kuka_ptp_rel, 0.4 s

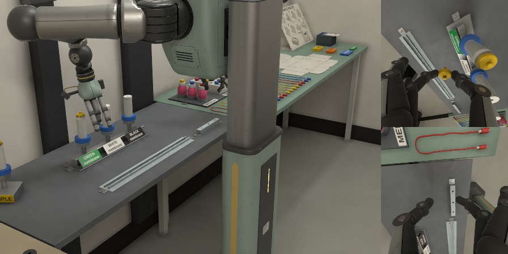R joints 90 94 -111 120 -72 -10 -66, 312 -476 154, -2 0 -100, -100 0 2, 45, tips 0 -32 145, 23 102 129, 0 31 147, -23 102 129. L joints 91 38 -107 115 -71 1 -44, 423 136 186, -10 -10 -99, 86 -51 -3, 23, tips 0 22 145, 23 -78 145, 0 -19 146, -23 -78 145. Torso joints 796. Base. Camera -738 1305 806, 51 -77 -38, -84 -55 -1

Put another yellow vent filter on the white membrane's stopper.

R: PTP_REL {A1 0.21, A2 0.16, A3 0.24, A4 0.24, A5 -0.44, A6 0.11, A7 0.15}
R: GRIP(44.7)
L: PTP_REL {A1 -0.46, A2 -5.58, A3 4.94, A4 -8.79, A5 3.95, A6 6.21, A7 10.44}
L: GRIP(8.4)
SET_torso({t1 -2.0})
